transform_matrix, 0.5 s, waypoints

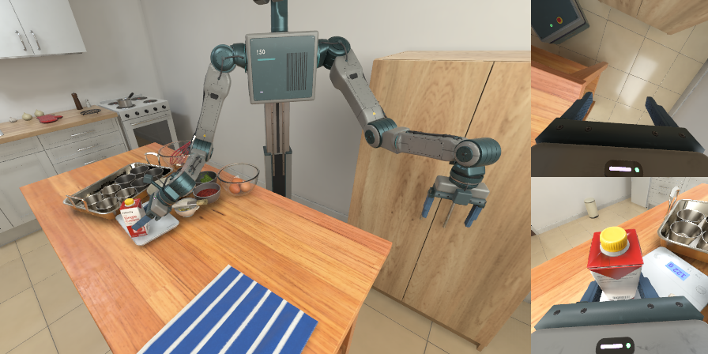R 535 -568 969, 14 -82 -56, -98 -17 0, 55. L 716 396 1023, -1 -3 -100, 48 88 -3, 97. Camera 1231 -159 1504, -87 5 -50, 8 100 -4
right matrix: 0.098 -0.985 0.143 0.535 -0.548 -0.174 -0.819 -0.568 0.831 0.002 -0.556 0.969; gripper: 0.055
left matrix: -0.878 0.478 -0.014 0.716 0.478 0.878 -0.027 0.396 0.000 -0.031 -1.000 1.023; gripper: 0.097

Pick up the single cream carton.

right matrix: 0.200 -0.933 0.299 0.572 -0.516 -0.360 -0.777 -0.546 0.833 0.001 -0.554 1.015; gripper: 0.052
left matrix: -0.640 0.768 -0.030 0.737 0.768 0.639 -0.041 0.343 -0.012 -0.049 -0.999 1.042; gripper: 0.089
